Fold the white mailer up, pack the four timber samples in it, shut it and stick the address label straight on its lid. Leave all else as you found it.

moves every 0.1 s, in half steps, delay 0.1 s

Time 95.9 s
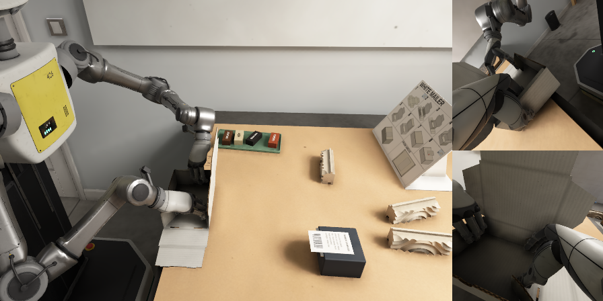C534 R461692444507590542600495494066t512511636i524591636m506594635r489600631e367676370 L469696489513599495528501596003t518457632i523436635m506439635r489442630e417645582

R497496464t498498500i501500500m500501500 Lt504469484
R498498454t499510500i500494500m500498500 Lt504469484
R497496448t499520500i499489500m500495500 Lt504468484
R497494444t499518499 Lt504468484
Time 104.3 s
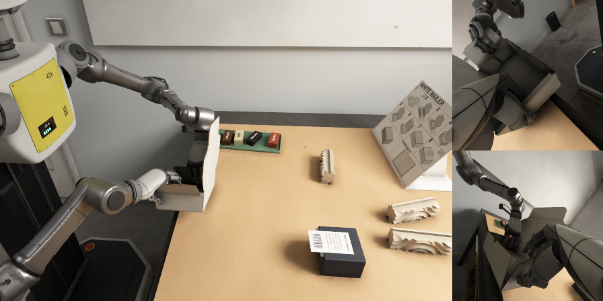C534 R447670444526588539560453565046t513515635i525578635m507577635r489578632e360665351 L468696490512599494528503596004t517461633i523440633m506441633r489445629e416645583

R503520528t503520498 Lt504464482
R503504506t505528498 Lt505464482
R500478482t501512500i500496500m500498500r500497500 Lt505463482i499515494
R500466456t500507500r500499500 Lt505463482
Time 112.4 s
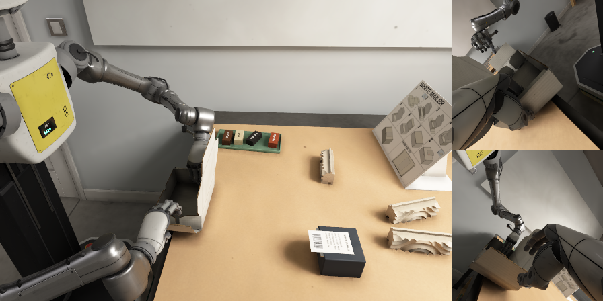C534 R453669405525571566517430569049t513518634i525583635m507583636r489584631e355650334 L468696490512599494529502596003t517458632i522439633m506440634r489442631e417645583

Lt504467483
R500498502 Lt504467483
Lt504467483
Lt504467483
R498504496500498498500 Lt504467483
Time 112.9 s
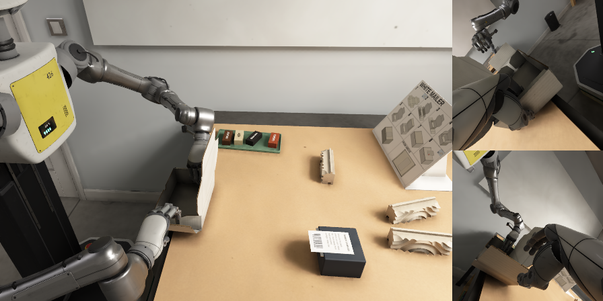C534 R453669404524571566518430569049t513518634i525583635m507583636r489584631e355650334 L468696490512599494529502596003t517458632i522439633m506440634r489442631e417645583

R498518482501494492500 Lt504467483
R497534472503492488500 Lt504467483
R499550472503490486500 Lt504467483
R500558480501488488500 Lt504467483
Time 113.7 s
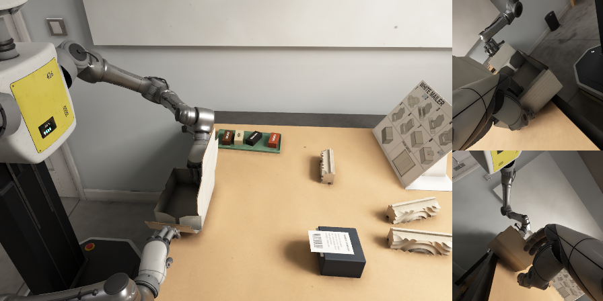C534 R453686399526565571500426567049t513518634i525583635m507583636r489584631e359660344 L468696490512599494529502596003t517458632i522439633m506440634r489442631e417645583

R509504549502498500500 Lt504467483
R507492552502500500500 Lt504467483
R507484552502500500500 Lt504467483
R507482552 Lt504467483
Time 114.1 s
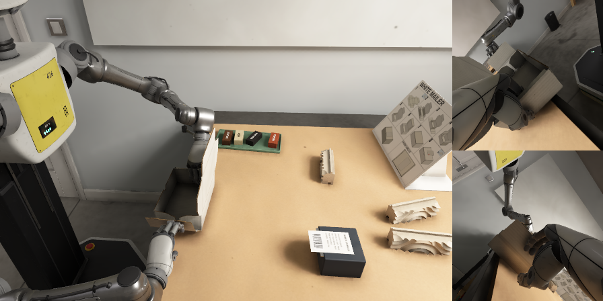C534 R455687410526563573498425566049t513518634i525583635m507583636r489584631e361662347 L468696490512599494529502596003t517458632i522439633m506440634r489442631e417645583

R507484550 Lt504467483
R507486550 Lt504467483
R507492550e515506511 Lt504467483
R507498550500500498500e517506512 Lt504467483
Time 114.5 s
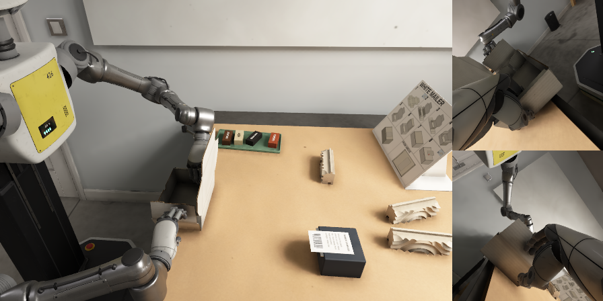C534 R456684420525563573498425566049t513518634i525583635m507583636r489584631e364664350 L468696490512599494529502596003t517458632i522439633m506440634r489442631e417645583

R506500546500498496500 Lt504467483
R506500542498496496500 Lt504467483
R506500540492498497500 Lt504467483
R506500540488502499500 Lt504467483
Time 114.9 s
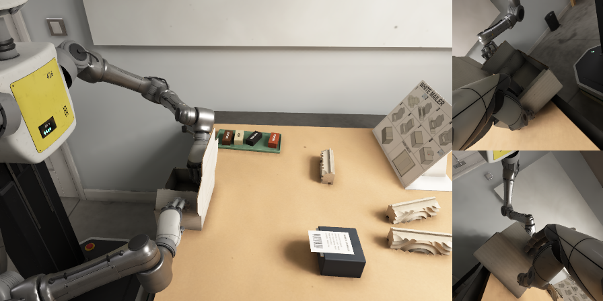C534 R458684429525564573495425567048t513518634i525581635m507583636r489584631e367665352 L468696490512599494529502596003t517458632i522439633m506440634r489442631e417645583

R506502538486504501500 Lt504467483
R505502532486502501500 Lt504467483
R504500518492502501500 Lt504467483
Ri501500500 Lt504467483
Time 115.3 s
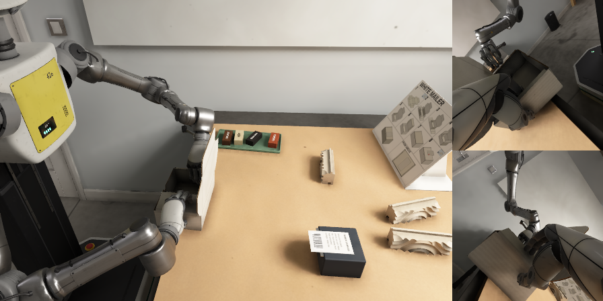C534 R459684435526570567496432573049t513518634i525584635m507583636r489584631e370664352 L468696490512599494529502596003t517458632i522439633m506440634r489442631e417645583

R498502502 Lt504467483
Lt504467483
R498502504494500501500t500502500m500497500r500498500 Lt504467483
R501506506478504504500t500501500i500499500m500499500r500495500 Lt504467483
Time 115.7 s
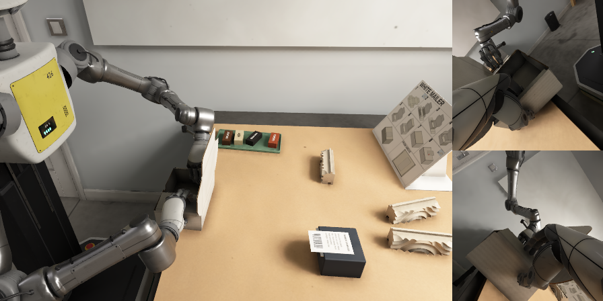C534 R459684436526570566497432573050t513518634i525584635m507583636r489584631e370664352 L468696490512599494529502596003t517458632i522439633m506440634r489442631e417645583

R501510510466506505500t500507499i499496499m500498499r500495500 Lt504467483
R501512512460508506500t500507499 Lt504467483
R501516510460508506500t500506500 Lt504467483
R501518510460510506500t500504500i500496500m500498500r500498500 Lt504467483
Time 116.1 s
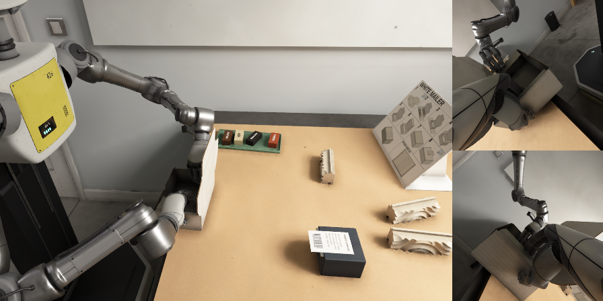C534 R459687436525585547503451587043t514523633i524583635m507581635r489578631e375657346 L468696490512599494529502596003t517458632i522439633m506440634r489442631e417645583

R499520512460510504500t499503500i500496500m500497500 Lt504467483
R497522512460508504500t499504499i500496500r500497500 Lt504467483
R499520510464508505500t499504499m500498500 Lt504467483
R499512506t499505499i500497500r500498500 Lt504467483
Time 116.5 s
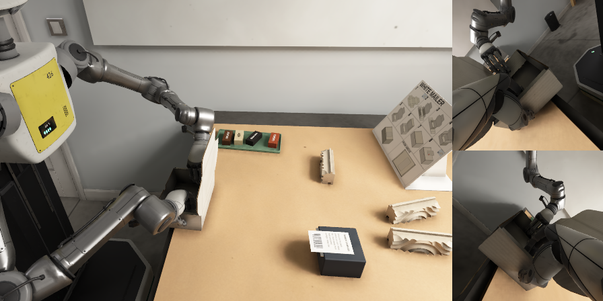C534 R459692437524595520510477597038t514525633i524579635m507578635r489576631e381656348 L468696490512599494529502596003t517458632i522439633m506440634r489442631e417645583

R498504504t499505499i500497500m500498500 Lt504467483
Rt499507499i500497500r500499500 Lt504467483
Rt499508499i500496500m500498500 Lt504467483
Rt499509499i500496500m500498500r500499500 Lt504467483
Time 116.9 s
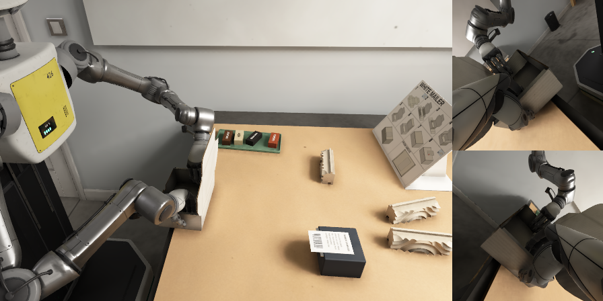C534 R459692437523596514512483598035t515525633i524578635m506576635r489574631e382656349 L468696490512599494529502596003t517458632i522439633m506440634r489442631e417645583

Rt499509499i500496500m500498500r500499500 Lt504467483
R498502502500500500500t499506499i500498500r500499500 Lt504467483
Rt498504499i500499500m500500499 Lt504467483
Rt498502500i501500500m500501500 Lt504467483
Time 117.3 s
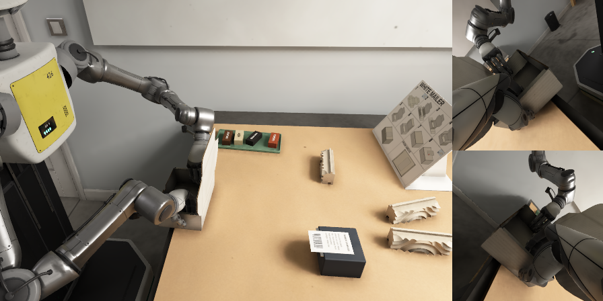C534 R459692437523596514512483598034t515526634i525577635m506575635r489573631e382656349 L468696490512599494529502596003t517458632i522439634m506440634r489442631e417645583

R498502504500498500500t498504499 Lt504467483
R494502503498498502500t499516496i499492498m500496499 Lt504467483
R490502501496496502500t500519495i499491498 Lt504467483
R492506501494496505500t500520495i499490498m500495499r500498500 Lt504467483
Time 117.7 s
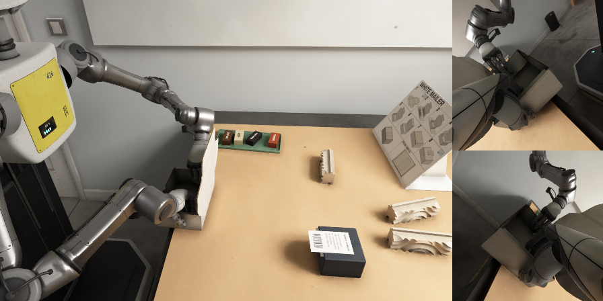C534 R459693437523597513512484598031t515527633i525575635m506574634r489573631e382656349 L468696490512599494529502596003t517458632i522439633m506440634r489442631e417645583

R496506500494494505500t499519495i499491498m500496499 Lt504467483
R498506500494494505500t499519495i499491498m500496500r500497500 Lt504466483
R498508500494494505500t499519495i499491498m500496500 Lt504466483
R498506500494494505500t499519494i500491498m500496499r500498500 Lt504466483
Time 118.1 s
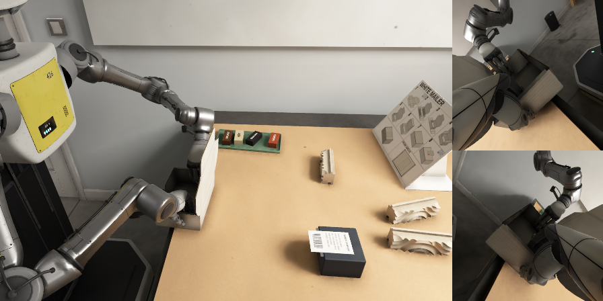C534 R458694436520598509509489599020t516534632i524570634m506569634r489570631e385654348 L468696490512599494529502596003t517458632i522439633m506440634r489442631e417645583

R500506500495494507500t498519494i499490498m500495499r500498500 Lt504466483
R500506500495494507500t498520493i499488497m500494498r500498500 Lt504467483
R500506498495494507500t498521493i499486496r500498500 Lt504467483
R500506496494494505500t498522492i499485496m500493498r500498500 Lt504467483
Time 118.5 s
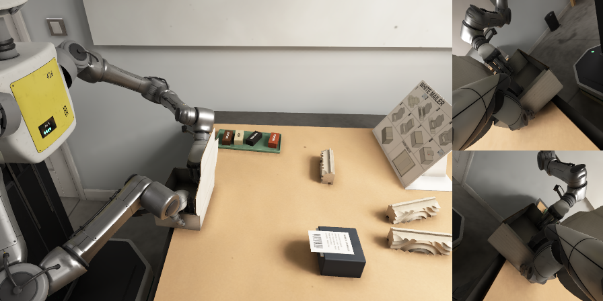C534 R458694435517598506506493600018t516535632i524571635m507569634r489568631e388652349 L468696490512599494529502596003t517458632i522439633m506440634r489442631e417645583

R499508494492494505500t498523491i499484495m500492497 Lt504467483
R499508494494494505500t498523491 Lt504467483
R499508492494496505500t498524490i498483494m499491497 Lt504467483
R497508490t498525490i498482494 Lt504467483
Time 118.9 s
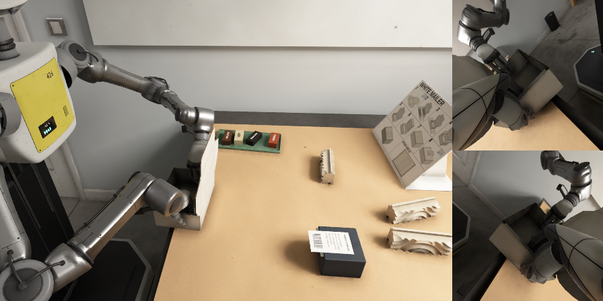C534 R458693435514599503503497600017t516537632i525571635m507569634r489566631e391650349 L468696490512599494529502596003t517458632i522439634m506440634r489441631e417645583

R497508488t498525490i498481494m500490497 Lt504467483
Rt497526489 Lt504467483
R497508486t497526489i499479493m500488496 Lt504467483
Rt497527488i498478492r500499500 Lt504467483
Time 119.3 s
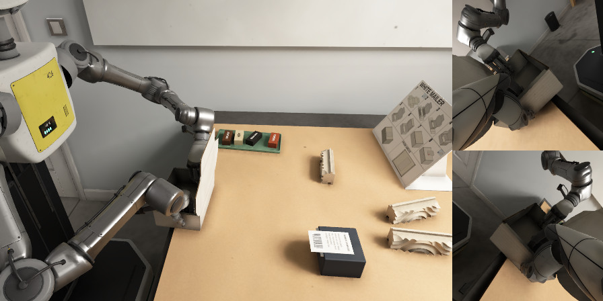C534 R458693435514599503502497600017t517538632i524572635m507570634r489566631e391650348 L468696490512599494529502596003t517458632i522438634m506440634r489441631e417645583

Rt497527488i498477492m500487495 Lt504467483
Rt497528487m499486495 Lt504467483
Rt497528487i498476492r500494498 Lt504467483
Rt496528487 Lt504467483
